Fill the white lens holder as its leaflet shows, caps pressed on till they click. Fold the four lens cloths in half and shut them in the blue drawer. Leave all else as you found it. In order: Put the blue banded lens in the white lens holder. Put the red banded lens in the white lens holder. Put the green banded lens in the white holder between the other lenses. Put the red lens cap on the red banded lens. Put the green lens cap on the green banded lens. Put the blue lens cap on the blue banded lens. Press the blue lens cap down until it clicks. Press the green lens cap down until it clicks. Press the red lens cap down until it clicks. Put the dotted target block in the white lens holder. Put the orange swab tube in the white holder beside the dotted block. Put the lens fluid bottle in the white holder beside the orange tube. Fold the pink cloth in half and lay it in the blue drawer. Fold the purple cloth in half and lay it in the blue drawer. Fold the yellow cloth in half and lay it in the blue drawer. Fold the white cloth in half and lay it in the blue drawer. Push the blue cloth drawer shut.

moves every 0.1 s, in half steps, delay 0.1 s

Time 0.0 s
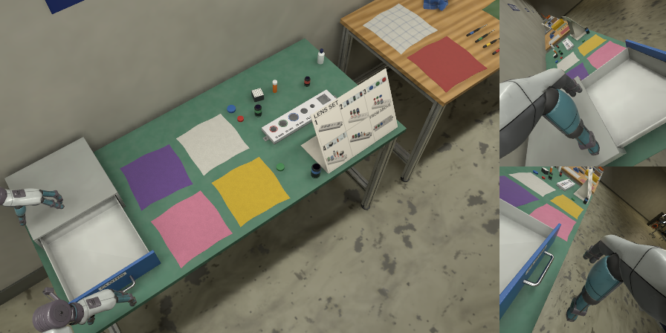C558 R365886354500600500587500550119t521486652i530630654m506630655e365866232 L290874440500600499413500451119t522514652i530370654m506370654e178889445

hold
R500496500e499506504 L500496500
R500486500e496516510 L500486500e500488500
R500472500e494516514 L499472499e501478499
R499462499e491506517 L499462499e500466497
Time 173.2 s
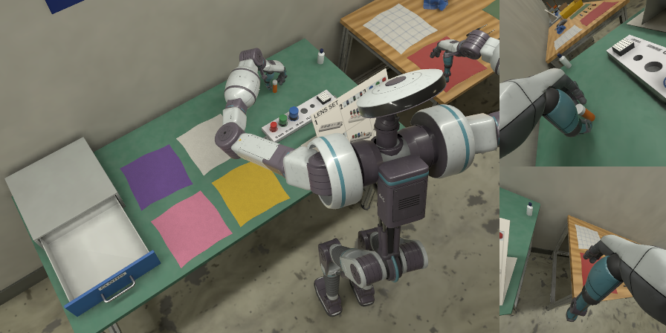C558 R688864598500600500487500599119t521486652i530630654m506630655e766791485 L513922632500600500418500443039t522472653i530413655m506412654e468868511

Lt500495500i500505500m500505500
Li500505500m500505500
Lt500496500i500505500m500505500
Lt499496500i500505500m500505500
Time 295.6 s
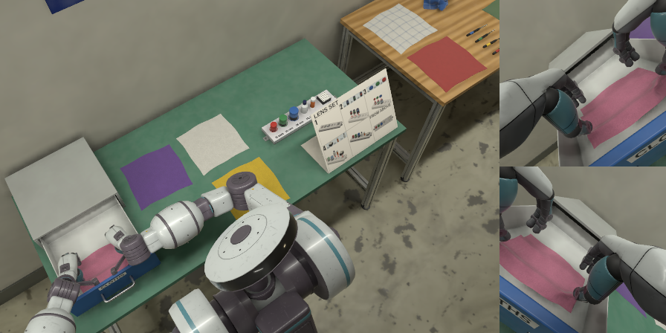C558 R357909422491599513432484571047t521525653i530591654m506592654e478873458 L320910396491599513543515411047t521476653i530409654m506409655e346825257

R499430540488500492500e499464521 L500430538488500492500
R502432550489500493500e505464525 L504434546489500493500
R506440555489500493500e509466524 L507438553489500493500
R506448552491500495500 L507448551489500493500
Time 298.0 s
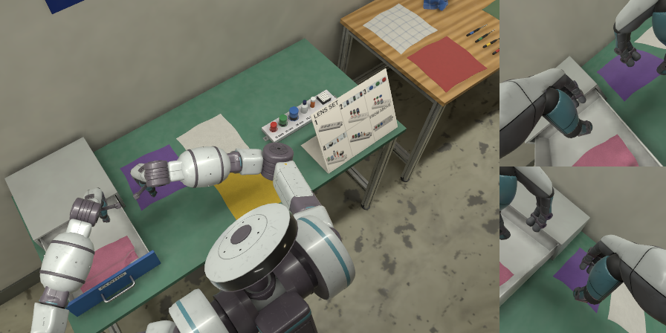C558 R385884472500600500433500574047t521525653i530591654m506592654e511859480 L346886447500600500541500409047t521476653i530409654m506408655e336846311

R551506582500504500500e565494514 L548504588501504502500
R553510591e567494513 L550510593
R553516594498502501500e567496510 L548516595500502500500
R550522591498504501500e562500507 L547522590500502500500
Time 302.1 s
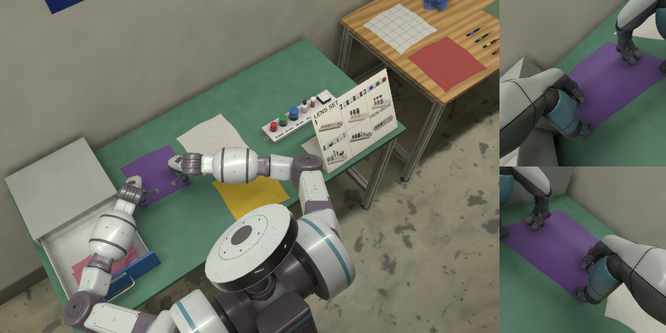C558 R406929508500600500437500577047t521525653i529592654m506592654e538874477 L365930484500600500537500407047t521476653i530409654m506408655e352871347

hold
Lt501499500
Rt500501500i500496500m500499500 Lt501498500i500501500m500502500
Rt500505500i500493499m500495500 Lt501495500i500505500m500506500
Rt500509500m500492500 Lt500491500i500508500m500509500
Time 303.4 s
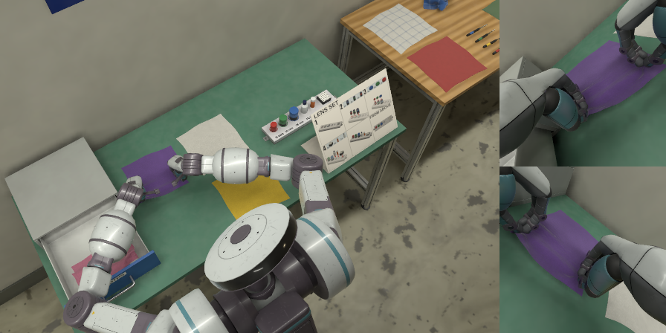C558 R405929508499600501436499577000t523554647i529568651m506577652e539875477 L365931484500600499537499407000t523446647i530431651m506426652e352871347

Rt501506499i500493499m500496500 Lt501493498i500507498m500504499
Rt501508498i500491498m500496500 Lt501491498i500508498m500504500
Ri500490497m500495500 Lm500504499
Rt501503499i500494498m500498500 Lt500498500i499505499m500501501
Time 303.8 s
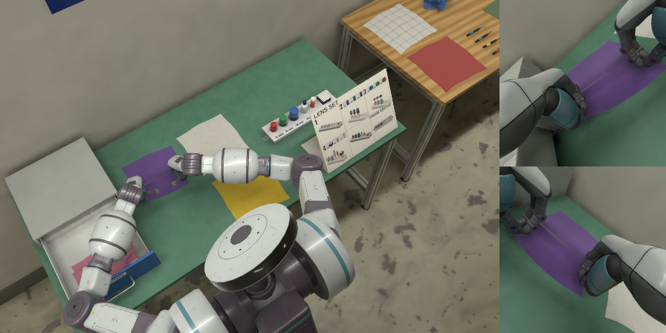C558 R405929508499600501436499577000t522555648i530568652m506571652e539874477 L365931484500600499537499407000t523445648i530431652m506431651e352871347

Rt500499501i500496499m500500501 Lt500501501i499503500
Rt500496502i500498500m500502501 Lt499504502i500502500m500498502
Rt500495503i500500501m500502502 Lt499505502i500501501
Rt500495502 Lt499505502i500500501
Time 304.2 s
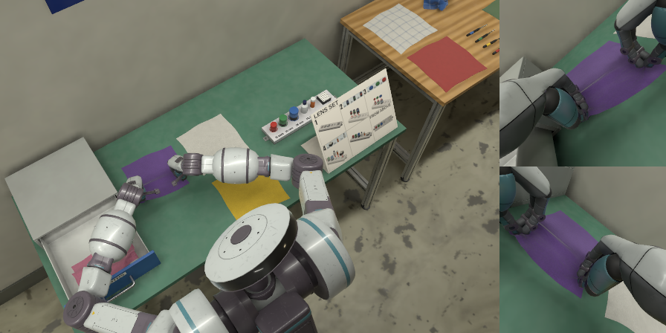C558 R405929508499600501436499577000t522552650i530568653m506571653e539874477 L365931484500600499537499407000t522448650i530431653m506431653e352871347

Rt500496502 Lt500504501m500499501
Rt500497501 Lt500503501i500499500
R500496500t500497501i500501501 L498496501t500503501i500498500
R500488503 L497488503
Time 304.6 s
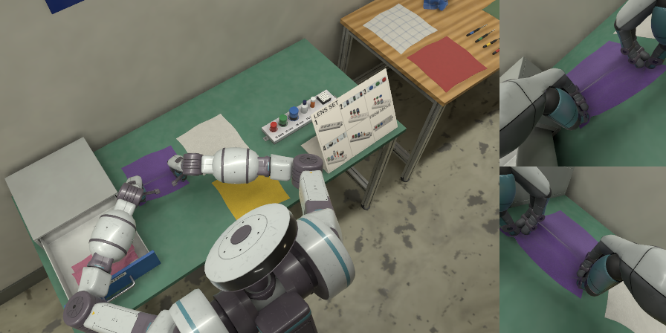C558 R405929508499600501436499577002t522548652i530568654m506571654e539874477 L365931484500600499537499407002t522452652i530431654m506430654e352871347

R498482504499500498500t499496501i500504501m500501501 L497480505t500502501
R498482504t500494501i500507500m500504501 L497480505t500505501i500496501m499496501
R497488505t500491501i500510500m500507501 L496486508t500508501i500492501m499493501
Lt500508501i500492501m500492501
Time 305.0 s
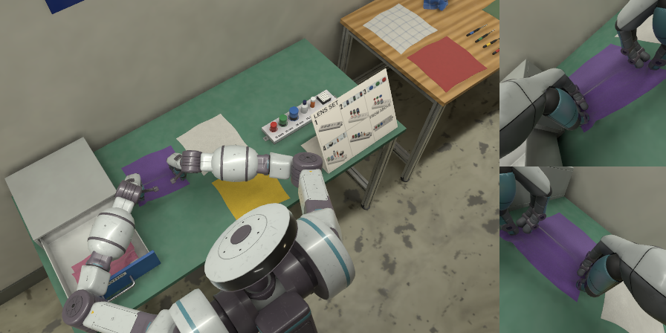C558 R405926509500600500436500577011t521543653i530573655m506574655e538873478 L364927485500600499537499407008t521456653i530428654m506428654e351870348

R498498504m500504500 Lt500505500
hold
R500498500
hold
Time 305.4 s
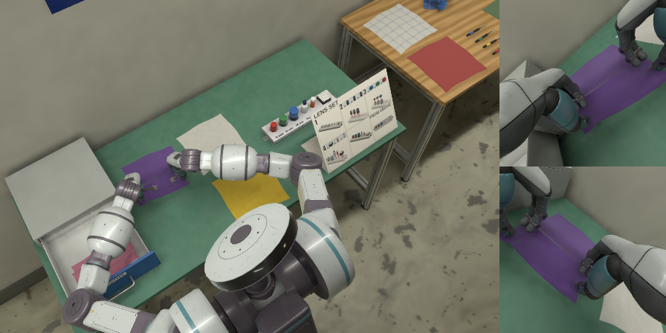C558 R405925510500600500436500577022t522537653i530579655m506579655e538873478 L364927486500600499537499407021t521463653i530421655m506421655e351869348

R500500500t500498500i500502500m500502500 L500500500t500502500i500498500m500498500
Rt500494500i500505500m500505500 Lt500506500i500495500m500495500
Rt500491500i500508500m500509500 Lt500509500i500492500m500492500
Rt500489500i500510500m500510500 Lt500511500i500490500m500490500
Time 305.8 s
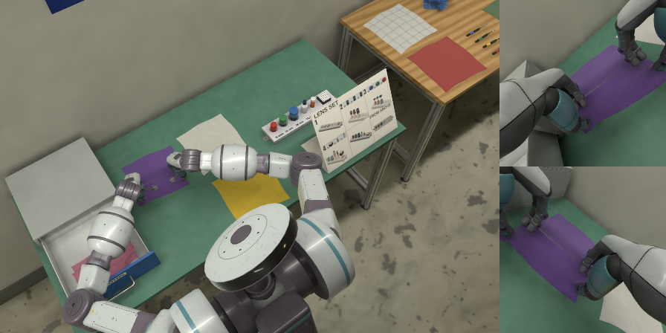C558 R405925510500600500436500577029t521534654i530583655m506582655e538873478 L364927486500600499537499407028t521466653i530418655m506418655e351869348

Li500492500
Rt500496500
hold
hold
hold
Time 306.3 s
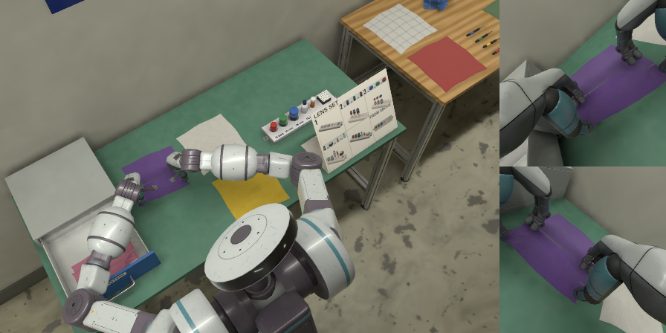C558 R405925510500600500436500577046t521525654i530591655m506591655e538873478 L364926486500600499537499407046t521475653i530409655m506409655e351869348

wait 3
R500504500500502500500 L497504503500502500500
R497508500500504500500 L495506507500504500500
R497510500500506500500 L493508508500506500500
R496510498500508500500 L493508508500506500500
R497510497500508500500 L493510508501506502500
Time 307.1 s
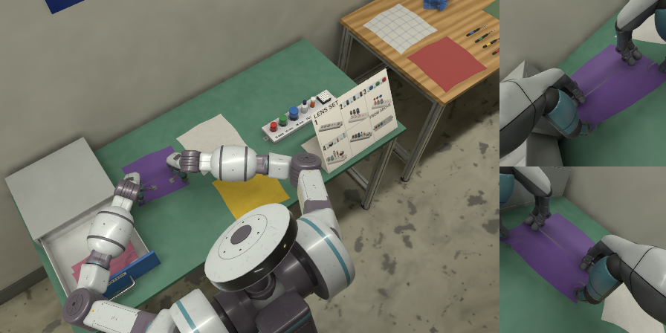C558 R404926510500600500438500579046t521525654i530591655m506591655e537874477 L363928487500600499534499406046t521475653i530409655m506409655e352869349

R497508497 L493508508503506500500
R499504498500502500500 L495506504
hold
L500500500
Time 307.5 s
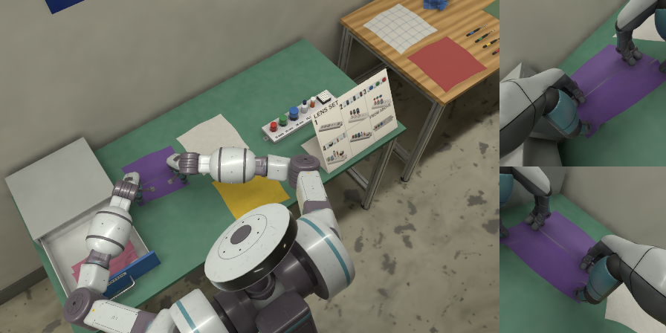C558 R404928509500600500441500581046t521525654i530591655m506591655e536875477 L362929488500600500531500405046t521475653i530409655m506409655e352870349

hold
R500502500 L500500500
R500504500 L500502500
R500506500 L500504500
R500506500 L500506500
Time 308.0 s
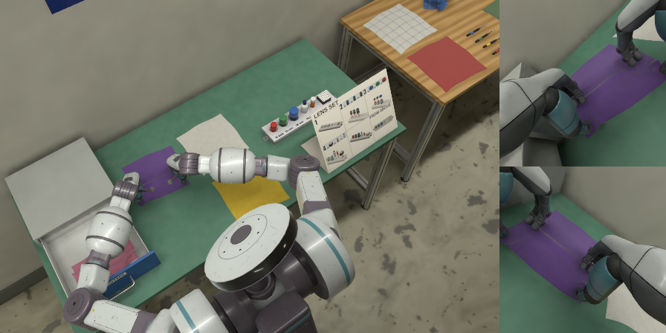C558 R404928509500600500441500581046t521525654i530591655m506591655e536875476 L362929488500600500531500405046t521475653i530409655m506409655e352870349

R500506500 L500508500
R500506500 L500506500
L500506500
L500506500
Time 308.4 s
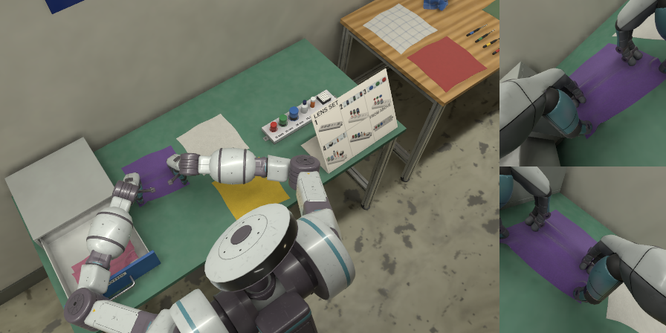C558 R404929509500600500441500581046t521525653i530591655m506591655e536875476 L362930488500600501531501405046t521475653i530409655m506409655e352870349

hold
L500508500
Lm500499499
hold
Rt500500499
Ri499500500
Rt500503500i500498500m500498500 Lt501498500i500503499m500501500
Rt500502500i500499500m500499499 L498506501t501500500i500501500m500500501
Rt500505500i500497500m500498500 Lt501496500i500503500
R498508501t500507499i500495499m500498499 Lt501493499i500504500m500501500
Lt501492499i500505499
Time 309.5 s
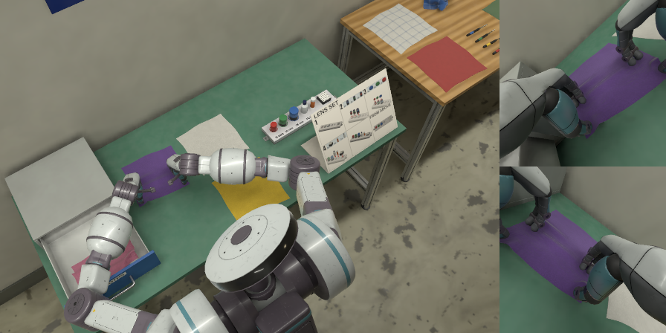C558 R404929509499600500441500581044t521526653i530591655m506589654e536875476 L362930488500600500531500405045t521475653i530410655m506409654e352870350

R500506500t501506499m500498499 Lt501492499m500502499
Ri500498500m500498500 Li500503499
Lm500502500
Ri500498500
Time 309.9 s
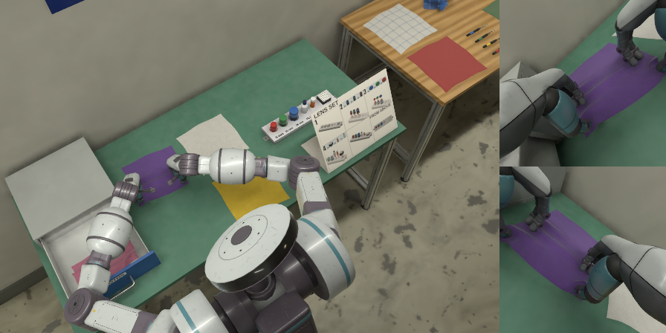C558 R404929509500600500441500581036t521531652i530586654m506587654e536876476 L362930488500600500531500405038t522471653i530415654m506410654e352870349

Ri500499500m500499500 Lt500495499i500501500m500501500
Rt500499500
Rt500498501i500501501 Lt500497500i500500501
Rt500499501i500500501 Lm500501500
R501506502t500503500i500498500m500498500 L500506500t500496500i500501500
Rt500504499i500497499m500497500 Lt500495499i500502499m500502500
Rt500504499 Lt500495499i500503499m500502500
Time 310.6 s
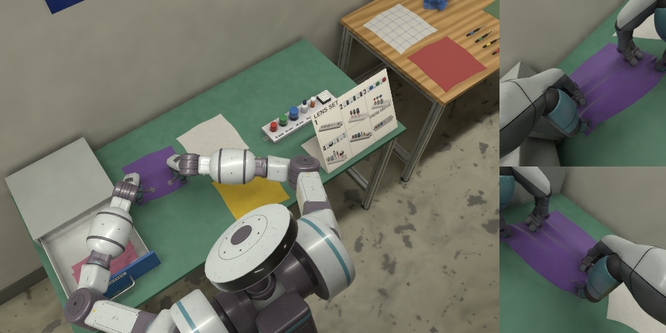C558 R404929509499600500441500581033t522533653i530585654m506586654e536876476 L362930488500600500531500405034t522468653i529416654m506412654e352870349

hold
Rt500501500i500498500
Lm500501500
Rt500500501 Lt501495499
Rt500499500
hold
R501508502t500502500i500497500m500498500
Rt500503500 Lt500496500
Lm500501500
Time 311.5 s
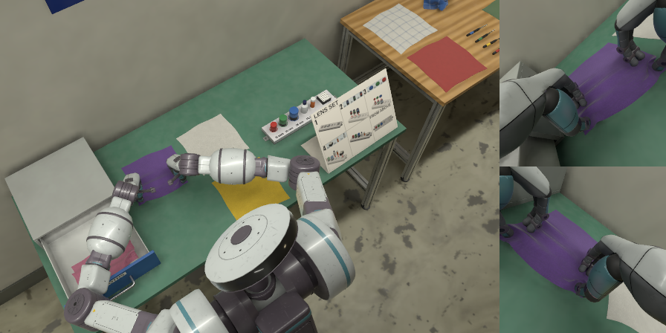C558 R404929509499600500441499581028t522535652i530583654m506583654e536876476 L362931488500600500531500405029t522466652i529419653m506414654e352870349

Rt500504499i500496499m500499500 L500508503i500501500
R500508500m500499500
Rt500502500 Lt501496499i500502500m500501500
Ri500497500
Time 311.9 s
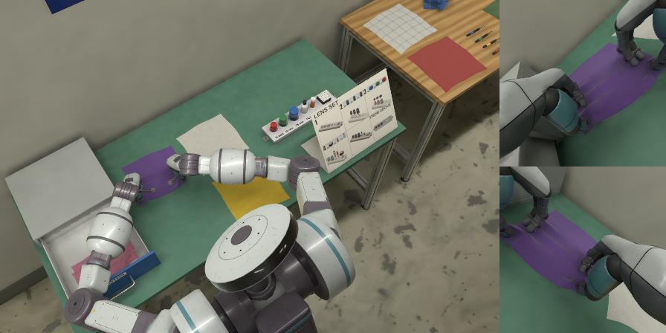C558 R404929509499600500441499581022t522539652i530582654m506581654e536876476 L362931488500600500531500405027t521465653i529420653m506415654e352870350

Rt500499500 Lm500501500
hold
Rm500499500 L497508503
Rt500502500i500496499 L497508503500500500500
L498506501
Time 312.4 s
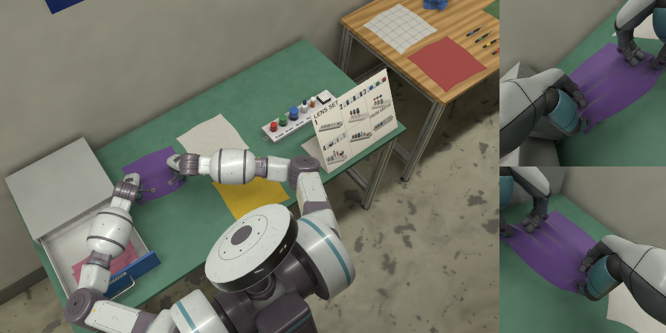C558 R404929509499600500442499581022t522539652i530582654m506580654e536876476 L362931488500600500531500405026t521465652i529421653m506416654e352870350

Rm500499500
Ri500496499 L498506501
Rt500501500m500499500
hold
Ri500496500m500499500
Rt500501500
hold
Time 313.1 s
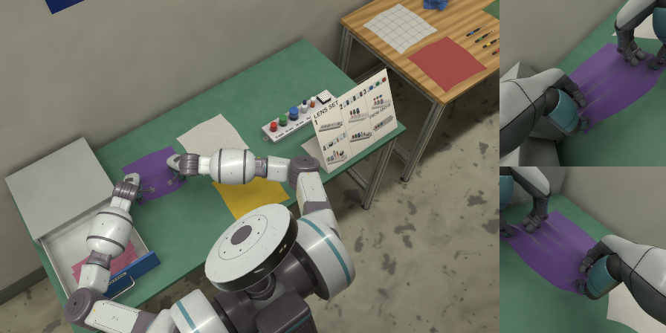C558 R404929509499600500442499581018t522541652i530581654m506578654e536876476 L362931488500600500530500405025t522464652i529421653m506416654e352870350

Rt500502500i500495499m500499500
hold
Rm500499500 L498508501
Rt499501500i500495499m500499500
Ri500495499m500499500
Ri500495499m500499500 Lt500496500
Rt500501500i500495499m500499500
Lm500501500
Rt500502500i500494499m500499500 Lt500495499i500502500m500502500
Rt500504499i500493499m500498500 L498508501t501493499i500503500
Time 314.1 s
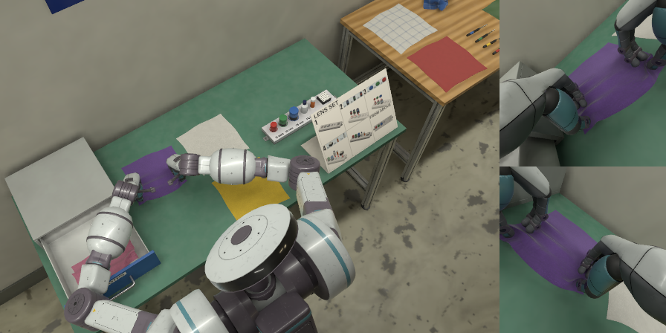C558 R404929509499600500442499581013t522544652i530578654m506576654e536876476 L362931488501600500531500405024t522464653i529421653m506417654e352870350

Rt500505499 L498506501t501492498i500503500m500502500
Ri500493499m500497500 Li500503500m500502500
Rt500503499i500494498 Lt500493499i500503500m500502500
Rt500503499i499493498m500498499 L498506501m500502500
